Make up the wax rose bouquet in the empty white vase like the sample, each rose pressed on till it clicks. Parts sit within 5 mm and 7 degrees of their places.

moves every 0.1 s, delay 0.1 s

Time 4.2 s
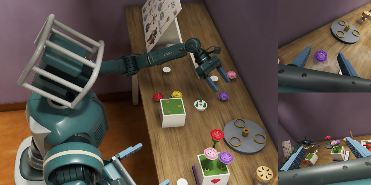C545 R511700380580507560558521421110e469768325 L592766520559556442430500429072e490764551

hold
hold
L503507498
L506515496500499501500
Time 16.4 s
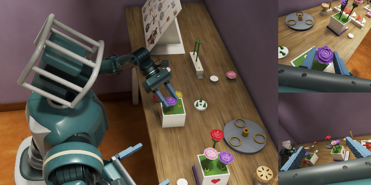C545 R511700380580507560558521421110e469768325 L533752482556557440427500432044e471772560

hold
hold
hold
hold
L494491506
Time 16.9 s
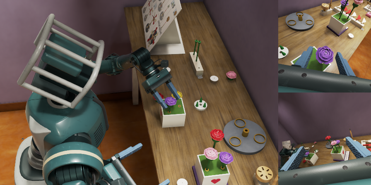C545 R511700380580507560558521421110e469768325 L533752482556557440427500432062e471772560

L488482514500500500510e496492508
L485479527499498499500
L484482538499497499500
L484492545500496500500
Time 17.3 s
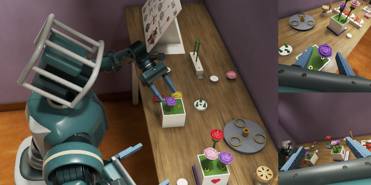C545 R511700380580507560558521421110e469768325 L529746489557557441428500431062e468769564

L485505547500496500500e450504514
L488520544501495501500e449517503
L491533539502495502500e454524492
L492542530503496503500
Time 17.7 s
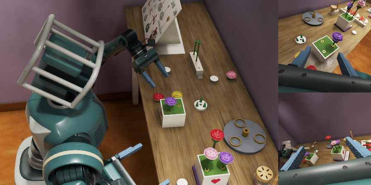C545 R511700380579507560558521421110e469768325 L523747508561557444433500426072e448770570

L494545522503496503500
L496538513503496503500
L497527507502497502500
L498514503
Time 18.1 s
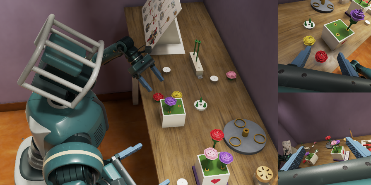C545 R511700380580507560558521421110e469768325 L520765518562561450437500422072e432780564

hold
hold
hold
L505507496500500501500
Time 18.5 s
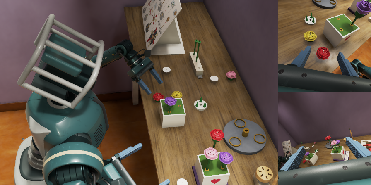C545 R511700380580507560558521421110e469768325 L520768519562562451438501422072e430782562

L509515493
L510520493
L508522494500500500460
L506520495500499500460
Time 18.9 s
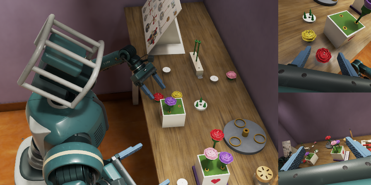C545 R511700380580507560558521421110e469768325 L523775516561562451438500422072e430783561

L503516497500499500460
L501509499
hold
hold
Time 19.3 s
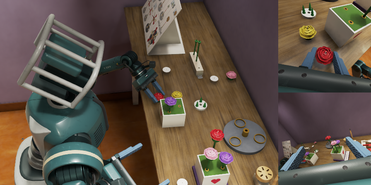C545 R511700380580507560558521421110e469768325 L524780515562562452438500421042e428786558

hold
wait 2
L500488500
L501475501
L506464508500497500500
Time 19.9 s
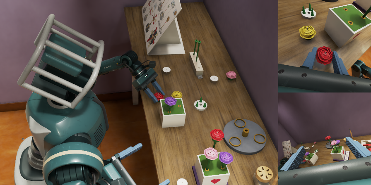C545 R511700380580507560558521421110e469768325 L524779515562562452438500421040e430785559

L512458516500493500500e528482516
L518457523500490500500e530478517
L521459526500489500500e528475517
L522462528500489500500
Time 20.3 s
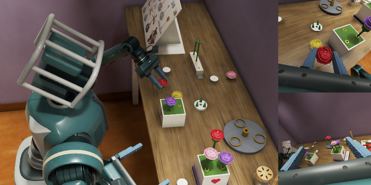C545 R511700380580507560558521421110e469768325 L530759523566563459448500415040e444774568

L524463529500488499500
L526465530500488499500
L527468532500489500500
L528471534500489500500
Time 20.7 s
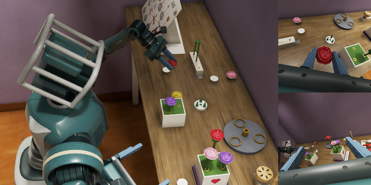C545 R511700380580507560558521421110e469768325 L541743536573562471463500407040e454762574

L530473535500488499500
L531478536500487499500e526486497
L533483537500487499500
L535491539501486500500
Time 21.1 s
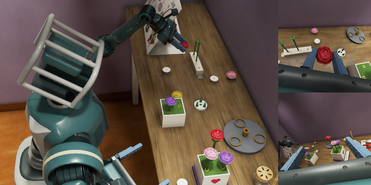C545 R511700380580507560558521421110e469768325 L552733550576562483479500402040e463756573

L534498540501484500500
L532509538500484499500
L529518534500484499500
L520521523501488499500
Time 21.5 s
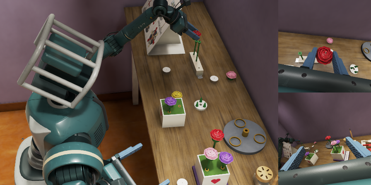C545 R511700380580507560558521421110e469768325 L567732567578562500501499400040e471752571

L510518511501493499500
L503511504
hold
L500501500
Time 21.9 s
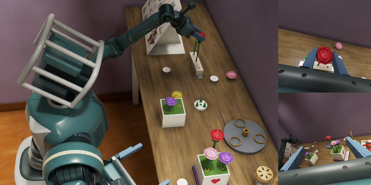C545 R511700380580507560558521421110e469768325 L573739574578562510513500401040e472754570

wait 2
L500501500500500501500
L499502500
L499504500
L500506500
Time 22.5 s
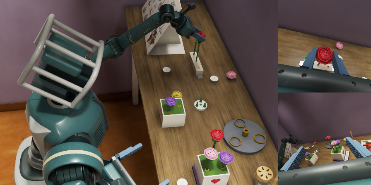C545 R511700380580507560558521421110e469768325 L573740574578562510513500401041e472754570

L500507502
L500507504
L500508503
L500510501
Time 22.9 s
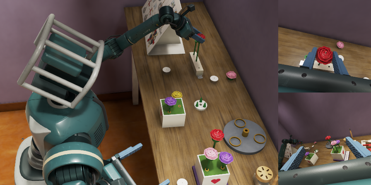C545 R511700380580507560558521421110e469768325 L573742575578561510513500401041e470755570

L501513500
L501516500
L501516500
hold
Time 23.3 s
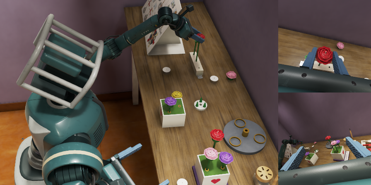C545 R511700380580507560558521421110e469768325 L572742575580560510513500401041e469756570

hold
L502504500
L502492500
L502477500e516488496
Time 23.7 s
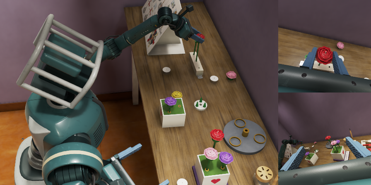C545 R511700380580507560558521421110e469769325 L572742575579561510513500401041e470755570

L499464497500501500500
L496461486500505500500
L492461473500509500500
L489463463500511499500
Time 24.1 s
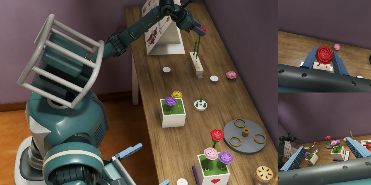C545 R511700380580507560558521421110e469768325 L571727571578562506508500400041e478747569

L487467457500512500500
L486472454500513500500
L486476452500513500500
L485481450499513500500e515494490
